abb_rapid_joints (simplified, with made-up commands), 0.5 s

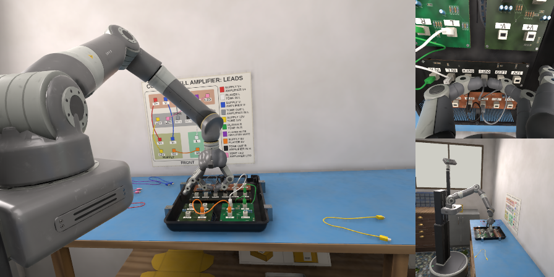R joints -31 61 -41 97 -111 -52 44, 630 8 52, 1 1 -100, -37 93 1, 9, tips 0 -17 157, 30 116 164, 0 15 160, -30 119 162. Torso joints 885. Base. Camera -128 -424 437, 85 50 -19, 49 -87 -8
MoveAbsJ [-30.7,61.0,-41.1,96.6,-110.6,-52.1,44.2], v10, fine, tool0;
g_MoveTo 8.9;
Set_thumb [0.0,-17.0,157.4];
Set_index [30.3,115.8,164.2];
Set_middle [0.0,15.1,159.7];
Set_ring [-30.3,119.0,161.9];
Set_torso [885.1];
Set_base [0.0,0.0,0.0];

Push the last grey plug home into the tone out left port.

MoveAbsJ [-30.3,60.9,-41.1,95.6,-111.0,-53.8,45.4], v20, fine, tool0;
g_MoveTo 14.5;
Set_thumb [0.0,-21.1,158.4];
Set_index [30.3,124.3,157.5];
Set_middle [0.0,17.9,159.9];
Set_ring [-30.3,124.7,156.7];
